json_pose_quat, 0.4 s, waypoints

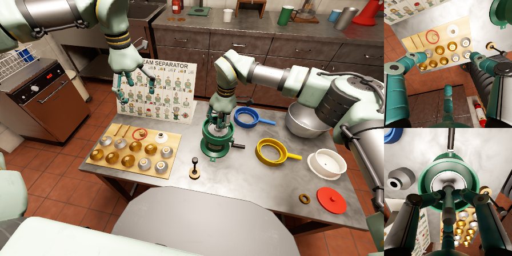R 547 -11 927, 0 0 -100, -89 45 0, 13, tips 0 -13 146, 13 8 146, -12 8 145. L 503 285 1073, 0 0 -100, 21 -98 0, 86, tips 0 52 147, 44 -25 147, -44 -25 147. Base. Head 11 50. Camera 103 17 1411, 63 12 -77, 19 -98 0
{"right": {"position": [0.547, -0.011, 0.927], "rotation": [0.001, -0.523, 0.852, 0.000], "gripper": 0.013, "thumb": [0.000, -0.013, 0.146], "index": [0.013, 0.008, 0.146], "middle": [-0.012, 0.008, 0.145]}, "left": {"position": [0.503, 0.285, 1.073], "rotation": [0.002, 0.994, 0.106, 0.001], "gripper": 0.086, "thumb": [0.000, 0.052, 0.147], "index": [0.044, -0.025, 0.147], "middle": [-0.044, -0.025, 0.147]}, "base": [0.000, 0.000, 0.000], "head": [0.187, 0.874]}

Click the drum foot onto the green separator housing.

{"right": {"position": [0.546, -0.011, 0.933], "rotation": [-0.001, -0.539, 0.842, 0.000], "gripper": 0.016, "thumb": [0.000, -0.016, 0.146], "index": [0.015, 0.010, 0.146], "middle": [-0.014, 0.009, 0.145]}, "left": {"position": [0.511, 0.303, 1.013], "rotation": [0.002, 0.965, 0.261, 0.000], "gripper": 0.087, "thumb": [0.000, 0.051, 0.147], "index": [0.045, -0.025, 0.147], "middle": [-0.045, -0.025, 0.147]}, "base": [0.000, 0.000, -0.001]}
